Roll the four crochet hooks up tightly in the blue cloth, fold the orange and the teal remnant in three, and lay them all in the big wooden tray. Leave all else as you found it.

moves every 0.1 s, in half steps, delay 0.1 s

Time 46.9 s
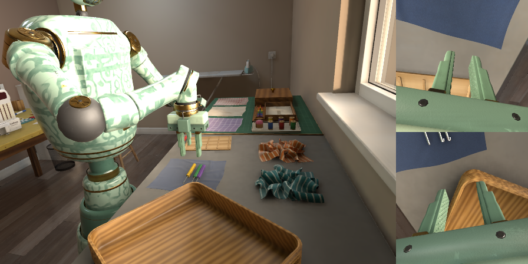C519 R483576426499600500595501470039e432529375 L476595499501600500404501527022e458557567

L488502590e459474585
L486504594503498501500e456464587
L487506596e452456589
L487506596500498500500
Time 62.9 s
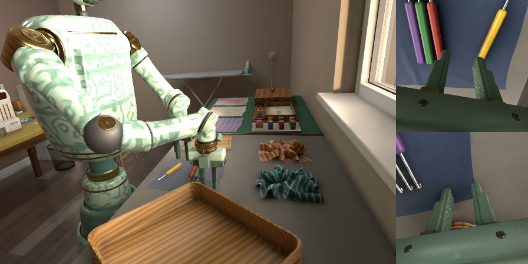C519 R495608432500600500596500470026e434544393 L472600470501600499413501549032e463559541

L461526498501508502500
L477536501
L488536503
L495530503
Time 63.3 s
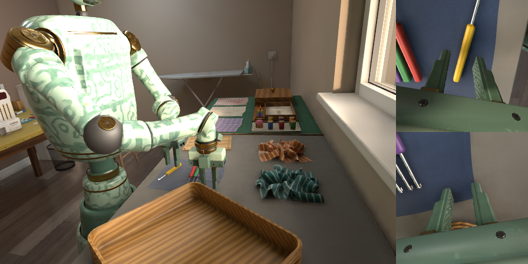C519 R495608432500600500596500470026e434544393 L463605470500600500416500554032e458563541

R500500500 L499518503
hold
hold
hold
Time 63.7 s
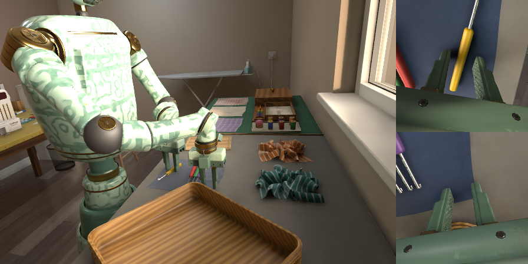C519 R495608432500600500596500470026e434544393 L462610470500600500416500554032e456563542

L499498498500500500497
L499500498500500500496
hold
L498498501500500500497
hold
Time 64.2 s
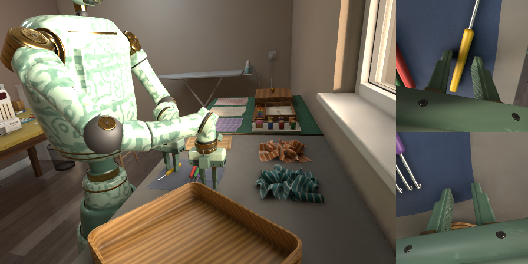C519 R495608432500600500596500470026e434544393 L462610470500600500416500554028e456563541

L500500500499500498497
L500500500
L498500501500500500497
hold
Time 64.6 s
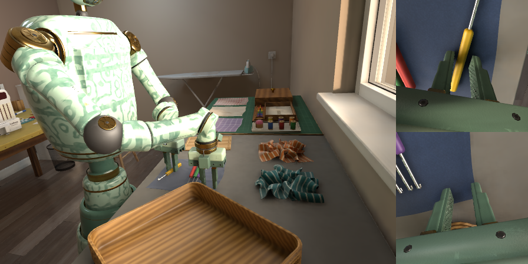C519 R495608432500600500596500470026e434544393 L462610470500600499416501554022e456563542

L500498500500500500497
L500498500
L500500500500500500497
L500500500
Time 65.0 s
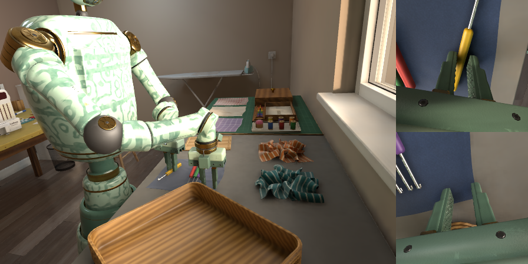C519 R495608432500600500596500470026e434544393 L462610470500600499416501554016e456563542

L500498500500500500497
hold
L498500501500500500497
hold
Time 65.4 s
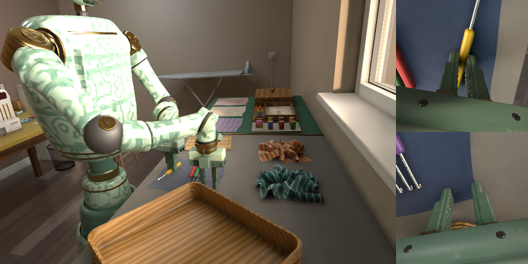C519 R495608432500600500596500470026e434544393 L462610470500600499416500554010e456563542

hold
hold
L502486499
L506474498
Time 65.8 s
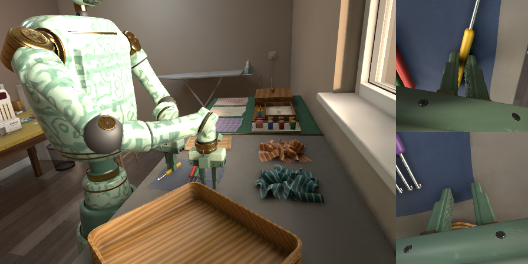C519 R495608432500600500596500470026e434544393 L462609470500600500416500554010e456563542

L511468495500498500500
L517468494500496500500
L528474492500490500500
L537482488500482500500
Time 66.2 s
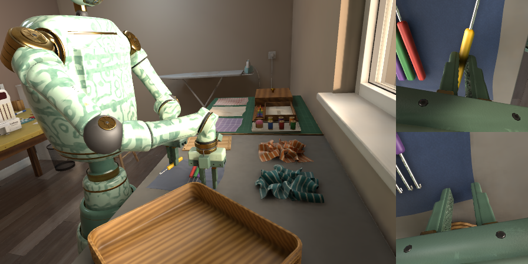C519 R495608432500600500596500470026e434544393 L465603469500600499414501552010e459562540

L545488486503480501500
L550492485502482499500e512490478
L551496484500484500500e508492479
L550502485500484500500
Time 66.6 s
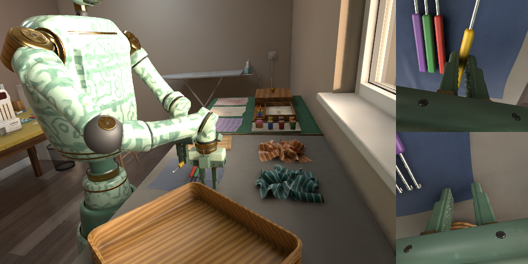C519 R495608432500600500596500470026e434544393 L475601466500600500408500539010e463559536

L548506486500484500500
L544508487499486498500
L531514490499490498500
L520516494
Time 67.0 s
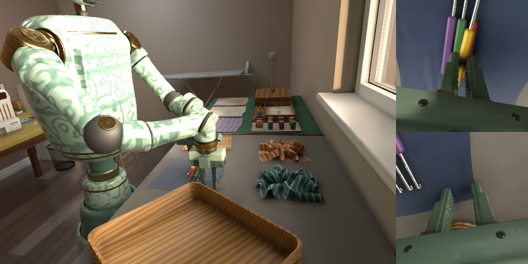C519 R495608432500600500596500470026e434544393 L485602463500600500404500529010e465557532

L511518498
L504518500
L502512499
hold
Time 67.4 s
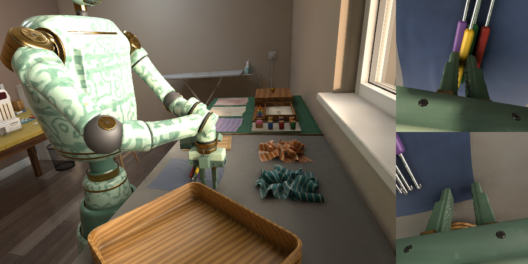C519 R495608432500600500596500470026e434544393 L488606462500600500404500528010e465557530

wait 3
L498500501
L498500501500498500500
L498500501
hold
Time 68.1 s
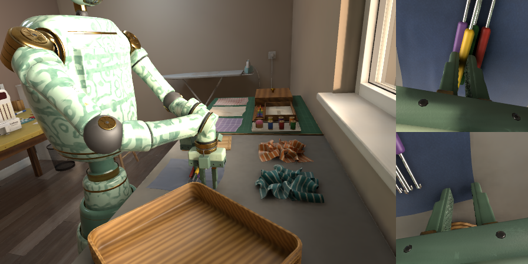C519 R495608432500600500596500470026e434544393 L488607462500600500404500528010e465557530

L500500500
hold
L500500500
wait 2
L498500501500500500505
hold
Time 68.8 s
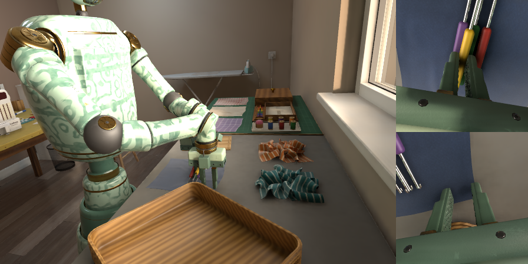C519 R495608432500600500596500470026e434544393 L488607462500600500404500527010e465557530

hold
hold
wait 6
L500486500
L500474500500500500503
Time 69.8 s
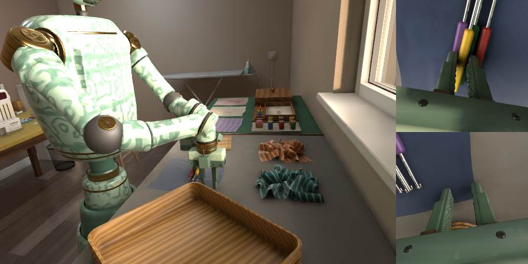C519 R495608432500600500596500470026e434544393 L488607462500600500404500527015e465557530

R500498500501500502500 L505470504500502500500
L514472510500502500504
L527480521500502500500
R498500501 L540490529500504500500
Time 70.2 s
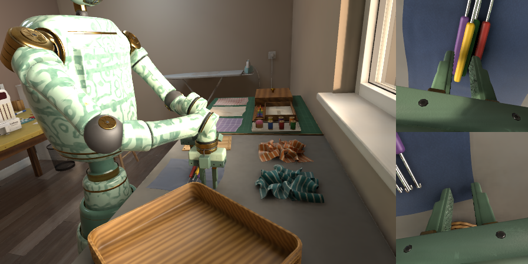C519 R495608432500600500596501470026e435543393 L489601463500600500404500528022e467556531

L545496533
L545502533500500500503
L543508534
L542510533
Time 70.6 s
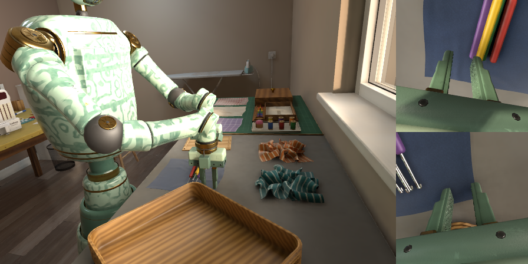C519 R495608432499600500596501470026e435543393 L498600469500600500405500530025e470554536

L537512529500500500500
L530516521
R498502501 L521522515
L515526509
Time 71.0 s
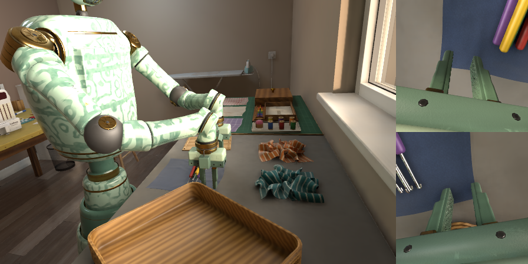C519 R495608432499600500596501470026e435543393 L506603475500600500405500530025e472553539

R496504500 L509524506
L504520502
hold
R500500500 L500502500
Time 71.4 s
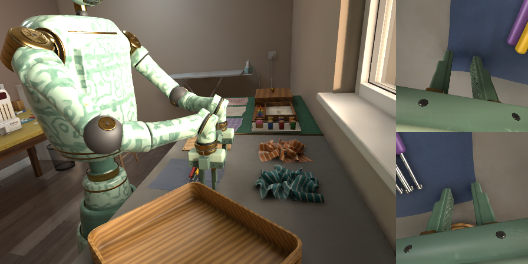C519 R495609432499600500596501470026e434544393 L509609477500600500404500530025e471553539

hold
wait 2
R498500501 L498500501
R498502501 L498502501
L500504500
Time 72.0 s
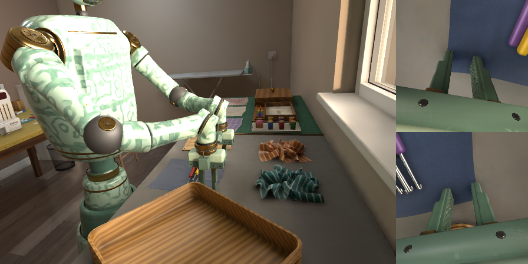C519 R495609432499600500596501470026e434544393 L509609477500600500404500530025e471553539

R500502500
R500504500 L500502500
L498502501
R500502500 L498504501
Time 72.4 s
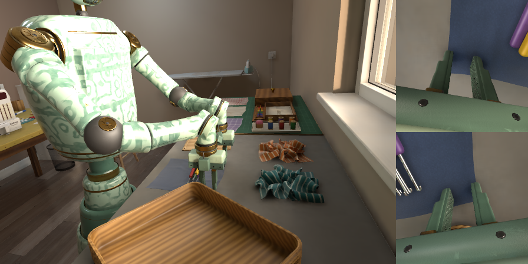C519 R495610432499600500596501470026e434544394 L509610477500600500404500530025e471553538

R500502500
R498504501 L499502498
L497504499
R500500500 L498498501
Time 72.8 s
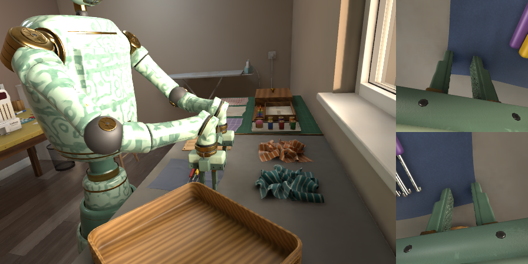C519 R495611432500600500596500470026e434544394 L509611477500600500404500530025e471553538

hold
hold
L500500500
hold
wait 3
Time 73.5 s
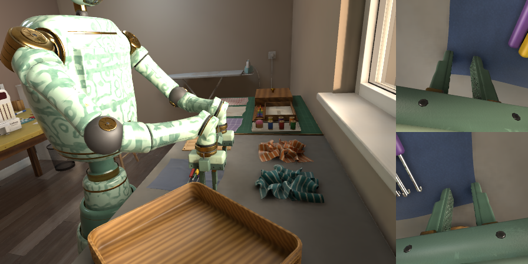C519 R495611432500600500596501470026e434544394 L509610477500600500405500530025e471553538

R497500499
R497502499 L500502500
L500504500
R498504501 L500506500
hold
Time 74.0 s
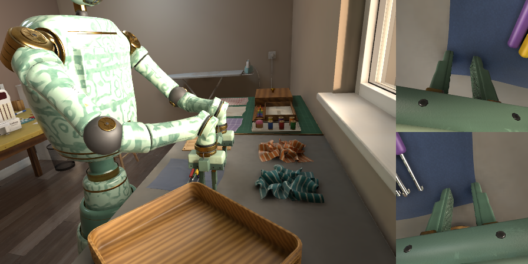C519 R495611432500600500596500470026e434544394 L509611477500600500404500530025e471553538

L498504501
R498506501500500500495 L498504501501500502497
R496506500 L496504500
R494504502501500502497 L494504502500500500496
R494504502
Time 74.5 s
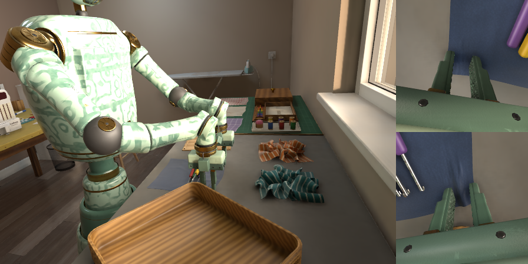C519 R495611432500600500596500470021e434544394 L509611477500600500404500530022e471553538

R494504502500500500495 L495504503501500502495
R494504502 L492504503
R494504502500498500496 L492504503500500500497
R494504502
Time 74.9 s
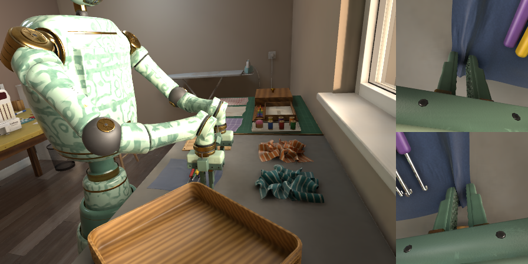C519 R494611433500600500595500470013e433545393 L508611477500600500404500530013e471554539

R494504502501500502497 L495506503501500502497
R494504502 L493506504
R494504502498500501495 L493504504501500502495
R493504500 L493504504
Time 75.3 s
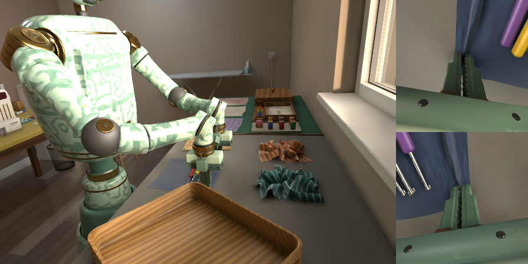C519 R493611433500600501596500471002e433545393 L507611477500600500404500529005e470554539

R494504502
L497506502
hold
L497504502
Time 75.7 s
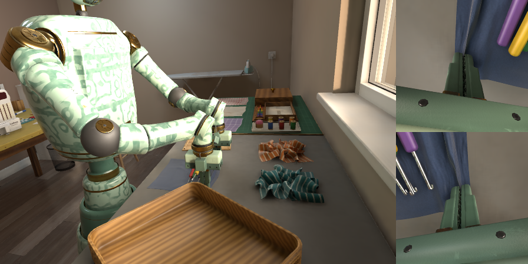C519 R492611433500600500596500471002e433545393 L507611477500600500404500529001e470554540

hold
hold
R497500499501500497500 L498498504499500498500
R497492499500500496500 L496492505500500496500
R497484499497500492500 L495484503499500491500
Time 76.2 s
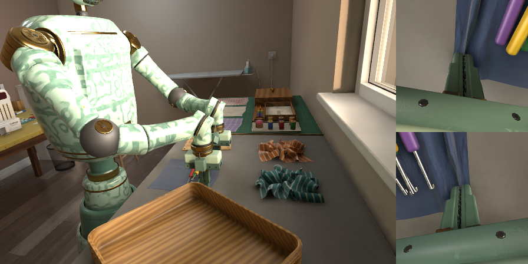C519 R492610433501600500596499471002e432545392 L506610478501600499404501529001e470554540

R497478499495500489500 L492480503497500488500
R491478501496500486500 L489478505496500486500
R488478503495500484500 L487478506495500484500
R483482503495500484500 L487482506495500484500
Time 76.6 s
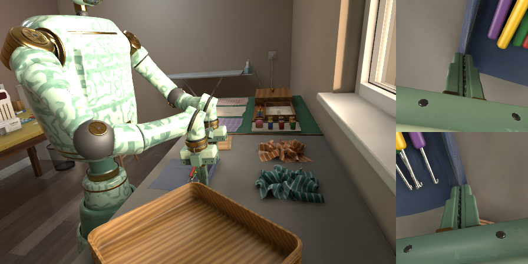C519 R491606433510599497595489471002e430545389 L504606478510599497405511529001e468555545

R482484505495500484500 L484486505497500483500
R482488505494500483500 L483488506495500482500
R482490505494500483500 L481490507495500482500
R480492506494500483500 L481492507495500484500
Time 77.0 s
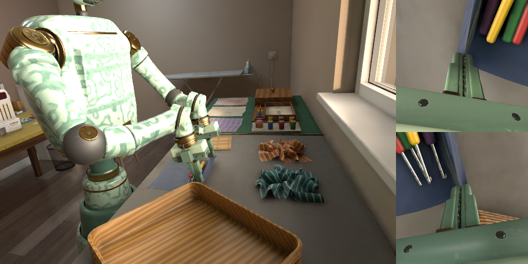C519 R487603434523597493593476472002e425546385 L501603479523597493407524529001e465557551

R478496507494500483500 L481496507495500484500
R478498507495500484500 L478498507495500482500
R478500507497500483500 L478500507495500482500
R480502506494500483500 L478502507497500483500
